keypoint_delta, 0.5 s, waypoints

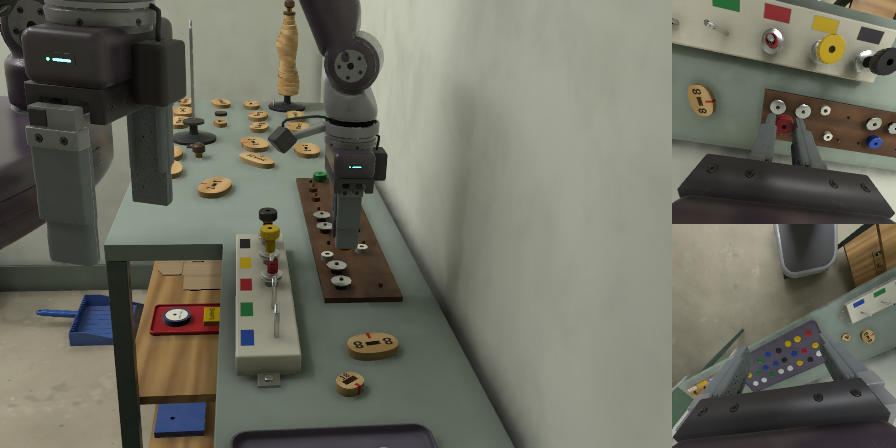R -137 178 423, 0 100 0, 20 0 98, 94. L 30 360 820, 1 100 0, -13 0 99, 25. Base. Camera 442, 2 39 92, 100 -5 0

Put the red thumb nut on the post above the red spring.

R500500500 L414476457497501494496501504 B500500500
